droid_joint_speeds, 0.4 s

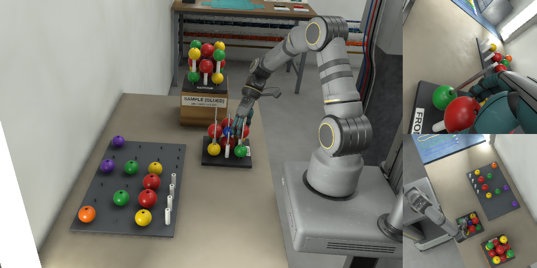R joints 72 31 9 103 29 68 -135, 290 -272 100, 0 0 -100, 56 83 0, 49, tips 13 6 105, 18 68 106, 3 69 106. Torso joints 572. Base. Camera 396 811 747, 3 -85 -53, -100 -6 4

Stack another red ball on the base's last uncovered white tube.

[0.00, -0.30, 0.01, -0.09, -0.01, 0.34, 0.20, 0.28, 0.000, -0.005, 0.000, -0.001, 0.015, 0.000, 0.000, 0.011, 0.000, 0.000, 0.000, 0.000, 0.000]
